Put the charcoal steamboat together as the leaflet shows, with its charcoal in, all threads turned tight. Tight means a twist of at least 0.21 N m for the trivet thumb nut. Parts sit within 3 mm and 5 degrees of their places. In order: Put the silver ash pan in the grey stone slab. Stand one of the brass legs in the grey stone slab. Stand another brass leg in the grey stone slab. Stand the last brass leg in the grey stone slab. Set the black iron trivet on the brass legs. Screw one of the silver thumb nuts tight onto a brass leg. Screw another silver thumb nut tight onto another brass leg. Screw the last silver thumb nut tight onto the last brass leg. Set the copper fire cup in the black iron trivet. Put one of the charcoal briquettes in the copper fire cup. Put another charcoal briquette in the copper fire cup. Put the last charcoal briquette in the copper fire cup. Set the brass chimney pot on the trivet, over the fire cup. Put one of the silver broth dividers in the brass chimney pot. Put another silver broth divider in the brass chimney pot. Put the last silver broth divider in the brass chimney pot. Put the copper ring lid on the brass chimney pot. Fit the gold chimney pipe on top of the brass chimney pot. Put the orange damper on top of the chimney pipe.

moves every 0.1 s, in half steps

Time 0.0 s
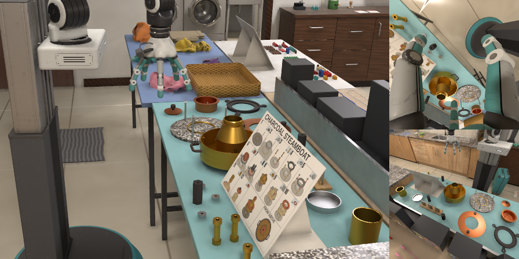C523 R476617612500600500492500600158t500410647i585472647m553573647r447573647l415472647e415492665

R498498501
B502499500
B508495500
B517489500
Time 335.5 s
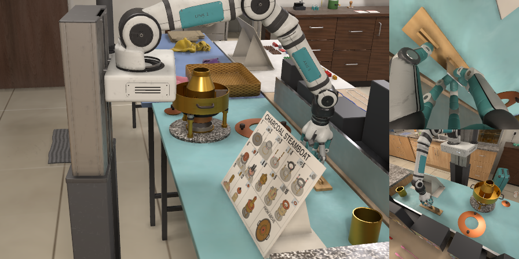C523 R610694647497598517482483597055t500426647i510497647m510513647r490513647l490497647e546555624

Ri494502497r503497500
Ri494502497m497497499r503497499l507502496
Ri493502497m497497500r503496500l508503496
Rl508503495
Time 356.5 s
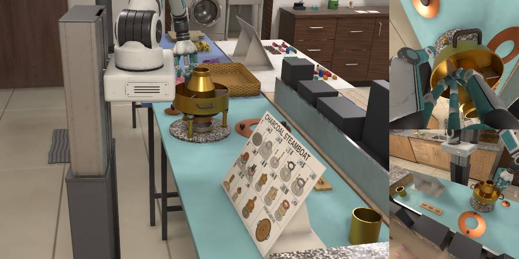C523 R495654761515597483561477424047t500432647i508497646m508511649r492510649l493497645e473537687

R499514498i495502497
R499530498i492503495
R499540498i491503494
R499538498
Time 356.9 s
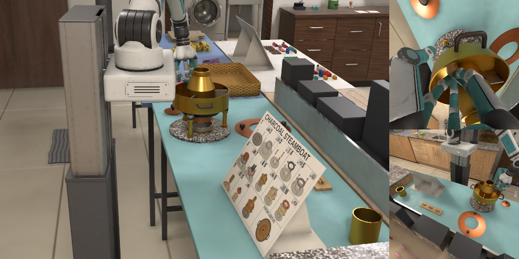C523 R495661761514597482561477424047t500432647i508498646m508511649r492510649l493498645e474541688

R498534496
R499528498
R501516497
hold
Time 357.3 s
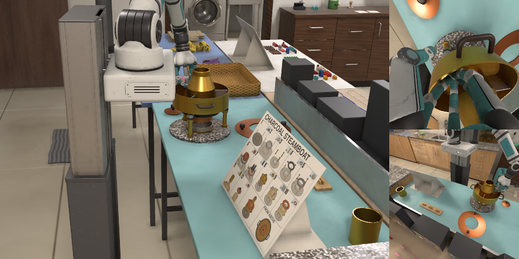C523 R495666761515597483561477424047t500432647i507498646m508511649r492510649l493498645e474545690

Rl507502496
hold
Rt500494500i504499500m503504500r497504500l496499500
hold
Rt500494500l496499500
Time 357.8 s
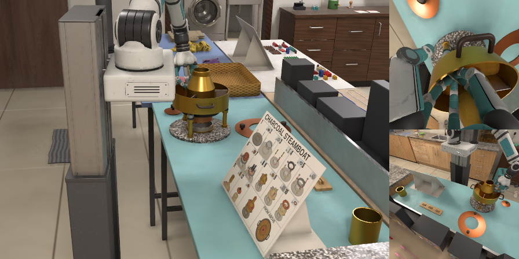C523 R496666761515597483561477424055t500427647i510497645m510514649r490513649l490497645e474545690

R499498498t500495500i504499500l496499500
Rt500495501i504499501r499502500l496499501
Rt500496500i503499501m501502500r499503500
R499498498t500495500i503498502l499499501
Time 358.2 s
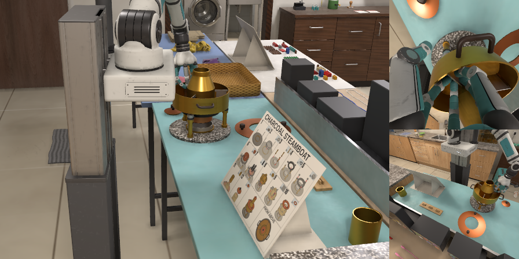C523 R495666761515597483561477424061t500422647i513497646m511515649r489515649l487496646e474545690

Rt500494499i503497502m501501499r500501499
Rm500500499
Ri502496502
hold
Ri501495502
Ri500495500
R500496500
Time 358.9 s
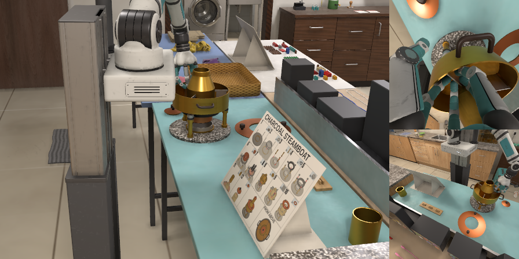C523 R496666761515597483560477424065t500416646i514495647m511516648r489516648l487495646e474545690

R496486502i500495499
R494472502i501496499
R493458503i501497499
R494450502i501501500
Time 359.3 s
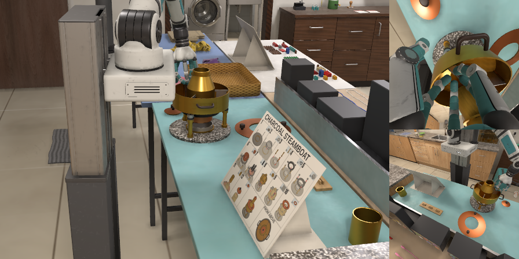C523 R495660762515597483561478424065t500416646i514492646m511516648r489516648l487495646e473542689

R498458501i500503500m500501499r499500499
R499470498i500504501
R501484497r499501499
hold
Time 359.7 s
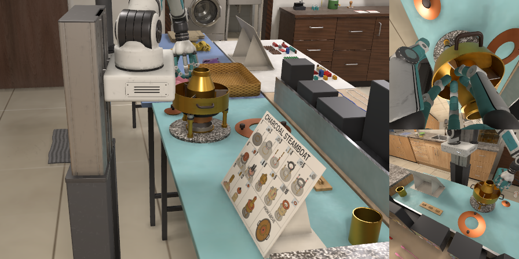C523 R495655763515597483561477424066t500416646i514495647m511516647r488516647l487495646e473539687

R499498498
hold
hold
R498476501t500513501i512496500m506507500r495507500l487496501
R497450503t500517500i514495500l486496500
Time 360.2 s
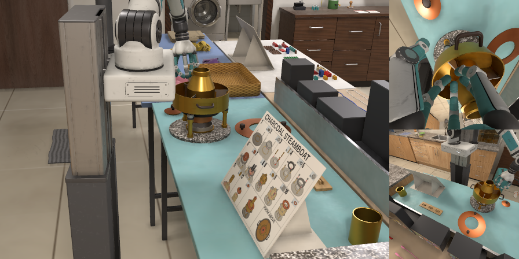C523 R494653763515597482561477424067t500419646i515495647m512517647r487517646l485495646e473538687

R508418503504506500500t500518500
R525400498508512503500t500514500l493498500
R557398487510520504500t500512500
R585410476510528504500t500512500
